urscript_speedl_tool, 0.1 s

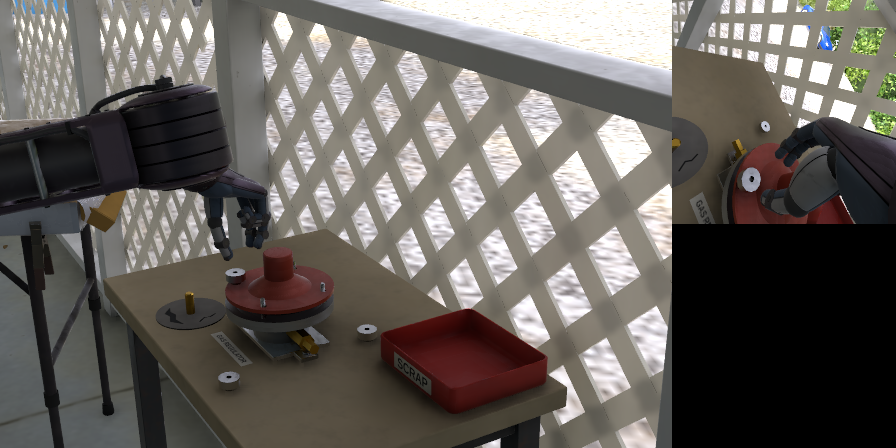R -136 491 1192, 13 99 -10, 63 0 77, 34, tips 12 16 105, 20 63 105, 5 63 105, -8 33 55, -18 32 50. Base. Camera 613, -1 36 93, 100 3 0

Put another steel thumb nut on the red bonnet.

speedl(in_tool([-0.202, 0.097, -0.028, -0.02, 0.17, -0.14]), a=5)
rq_move(144)
set_thumb([0.000, 0.000, 0.000])
set_index([0.000, 0.000, 0.000])
set_middle([0.000, 0.000, 0.000])
set_ring([0.000, 0.000, 0.000])
set_little([0.000, 0.000, 0.000])
set_base([0.000, 0.000, 0.00])
